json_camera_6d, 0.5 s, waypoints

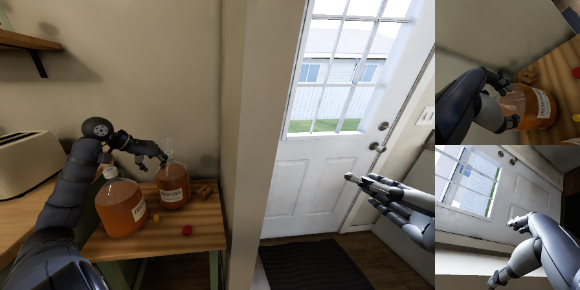R 297 69 293, -41 -39 83, 86 14 49, 96, tips 15 -12 123, 21 106 124, 4 106 125, -13 107 122, -28 104 102. L -251 87 570, -5 74 67, -93 22 -31, 43, tips 14 -18 124, 24 -76 125, 6 -76 125, -10 -41 66, -21 -40 59. Base. Camera 1316, 0 -91 -42
{"right": {"position": [0.297, 0.069, 0.293], "rotation": [0.308, -0.911, -0.273, 0.860, 0.143, 0.491], "gripper": 0.096, "thumb": [0.015, -0.012, 0.123], "index": [0.021, 0.106, 0.124], "middle": [0.004, 0.106, 0.125], "ring": [-0.013, 0.107, 0.122], "little": [-0.028, 0.104, 0.102]}, "left": {"position": [-0.251, 0.087, 0.570], "rotation": [0.375, 0.634, -0.676, -0.926, 0.217, -0.310], "gripper": 0.043, "thumb": [0.014, -0.018, 0.124], "index": [0.024, -0.076, 0.125], "middle": [0.006, -0.076, 0.125], "ring": [-0.010, -0.041, 0.066], "little": [-0.021, -0.040, 0.059]}, "base": [0.000, 0.000, 0.000]}

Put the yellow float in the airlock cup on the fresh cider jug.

{"right": {"position": [0.297, 0.069, 0.293], "rotation": [0.308, -0.911, -0.274, 0.860, 0.144, 0.490], "gripper": 0.096, "thumb": [0.015, -0.012, 0.123], "index": [0.021, 0.106, 0.124], "middle": [0.004, 0.106, 0.125], "ring": [-0.013, 0.107, 0.122], "little": [-0.028, 0.104, 0.102]}, "left": {"position": [-0.265, 0.207, 0.591], "rotation": [0.600, 0.567, -0.564, -0.785, 0.282, -0.552], "gripper": 0.043, "thumb": [0.015, -0.018, 0.124], "index": [0.024, -0.076, 0.125], "middle": [0.006, -0.076, 0.125], "ring": [-0.010, -0.041, 0.066], "little": [-0.021, -0.039, 0.060]}, "base": [0.000, 0.000, 0.001]}
